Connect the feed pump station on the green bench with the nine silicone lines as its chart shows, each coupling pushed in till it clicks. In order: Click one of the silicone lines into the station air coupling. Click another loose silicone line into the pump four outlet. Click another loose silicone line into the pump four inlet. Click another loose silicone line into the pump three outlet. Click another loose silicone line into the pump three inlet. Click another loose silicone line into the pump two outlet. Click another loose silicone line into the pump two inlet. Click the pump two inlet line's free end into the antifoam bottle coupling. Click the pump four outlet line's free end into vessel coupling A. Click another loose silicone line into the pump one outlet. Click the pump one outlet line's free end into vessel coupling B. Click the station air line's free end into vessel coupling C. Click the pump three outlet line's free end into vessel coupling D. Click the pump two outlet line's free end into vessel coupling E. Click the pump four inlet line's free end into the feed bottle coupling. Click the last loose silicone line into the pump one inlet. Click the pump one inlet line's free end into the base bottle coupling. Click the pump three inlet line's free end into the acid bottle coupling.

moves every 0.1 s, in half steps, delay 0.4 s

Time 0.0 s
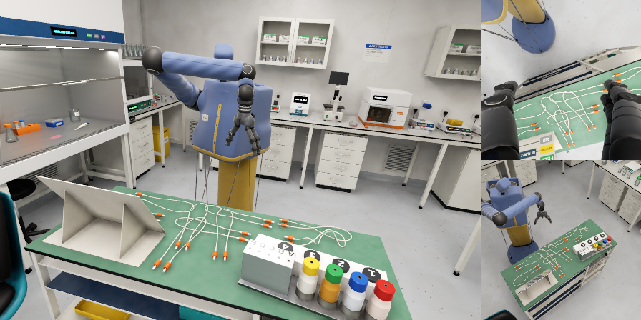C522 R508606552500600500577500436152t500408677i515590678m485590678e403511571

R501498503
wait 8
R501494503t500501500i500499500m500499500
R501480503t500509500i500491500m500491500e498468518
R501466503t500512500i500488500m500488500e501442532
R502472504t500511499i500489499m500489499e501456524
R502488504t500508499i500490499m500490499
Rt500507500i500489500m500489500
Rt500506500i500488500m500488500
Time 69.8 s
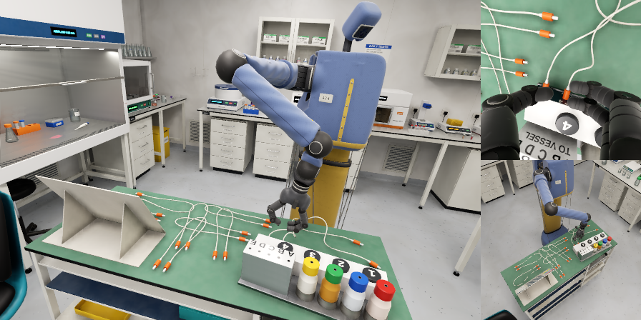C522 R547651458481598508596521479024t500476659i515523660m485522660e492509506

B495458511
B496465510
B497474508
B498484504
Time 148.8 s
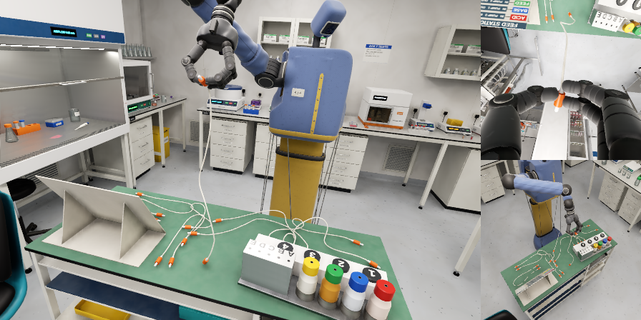C522 R475518426481587454596507473005t500485659i515510660m485513661e449439565

hold
hold
hold
hold
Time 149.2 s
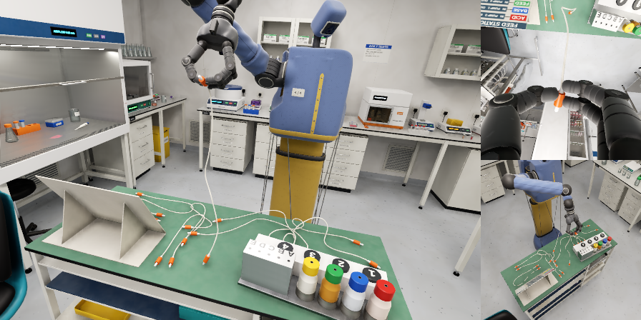C522 R475518426481587454596507473005t500485659i515510660m485513661e449439565

hold
R503496502
hold
R507500504
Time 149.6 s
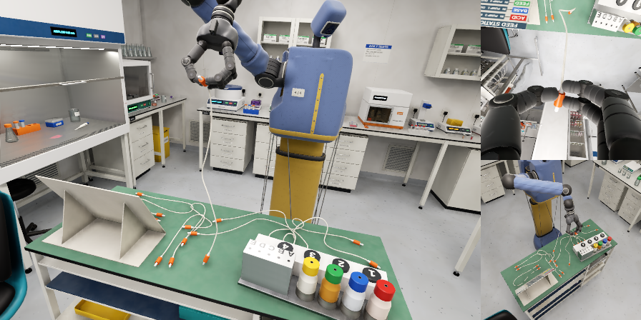C522 R475518426481587454596507473005t500485659i515510660m485513661e449439565

R511512512
R521528523502502501500
R533550538506502502500
R545566548511502502500e497514486
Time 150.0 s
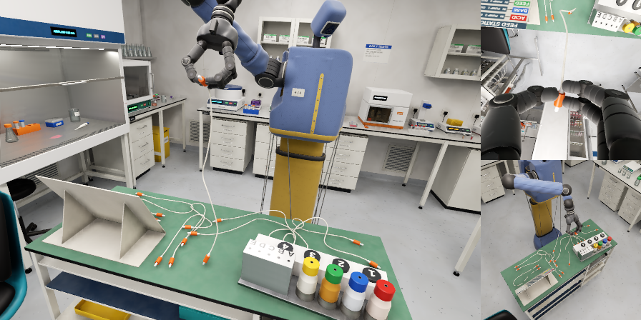C522 R475518426481587454596507473005t500485659i515510660m485513661e449439565

R555580559513504501500t500513493m500488494e503514481
R561584564516504501500t500514491i500489493m500487493e507514474
R564584567516504501500t500516490i500488493m500486492e511516469
R566580567515504503500t500517490i500487493m500485492e516514465
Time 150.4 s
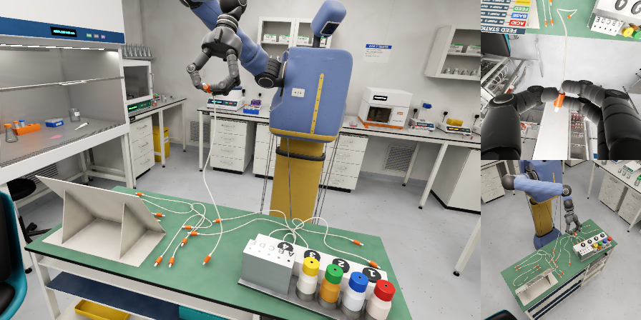C522 R479525430480587456596508472005t500485659i515510660m485513661e448441565

R569580566515502503500e519516460
R573580564515502503500e524518451
R576580559515502503500e550496449
R580584549515504503500e564490441
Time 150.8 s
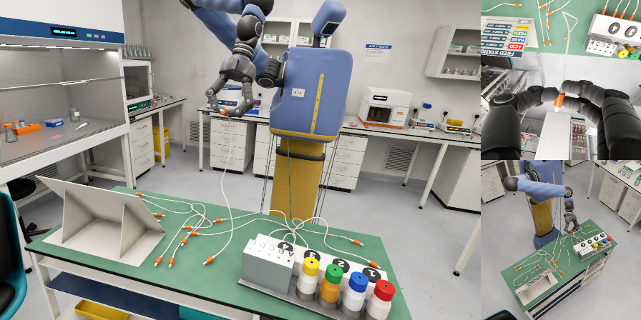C522 R491543443478591465595512471004t500485659i515510660m485513661e449443560

R583582542515504503500e563508431
R584586536515502503500e557532423
R584586528515502503500e557542420
R583586523513502501500e563548417
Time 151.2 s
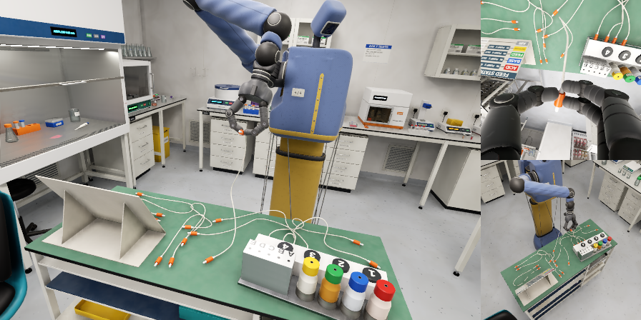C522 R506562457475593474594517470004t500485659i515510660m485513661e457443551

R587588521513500501500e572554415
R589588517512500503500e575560417
R589590510511502502500t500516490e578566420
R588590504511502502500t500512492i500490494m500488494e577570426
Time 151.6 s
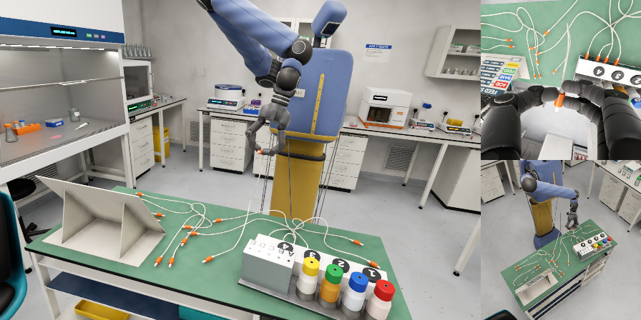C522 R523580464472595485593522470004t500485659i515510660m485513661e472447534

R584590502511500502500t500513492e581576431
R584592499511498502500e582580436
R581592493509498501500t500512492e583582442
R581596488509500501500t500514491m500487493e585590446
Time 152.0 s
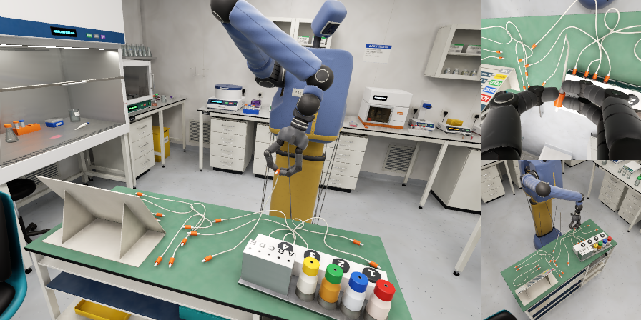C522 R542600467470595494592527471004t500485659i515510660m485513661e489459516

R581596486508500503500t500515490i500488493m500486492e591592452
R579594482508498503500t500517489i500487492m500484492e590590461
R578596479506498502500e591594466
R573594471506500502500e591594473
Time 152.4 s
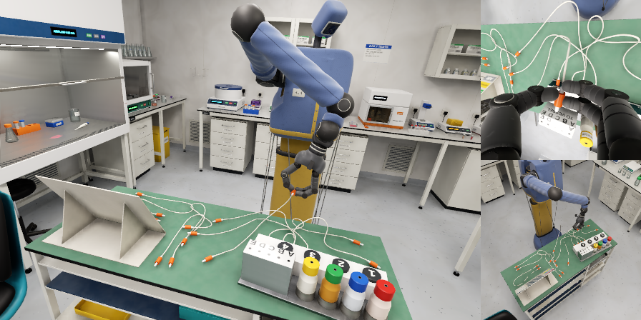C522 R559621467468595502591531474004t500485659i515510660m485513661e508475502

R567596460506498502500e594596480
R550590449504498500500e575602487
R521576438503498499500e552594493
R498556441
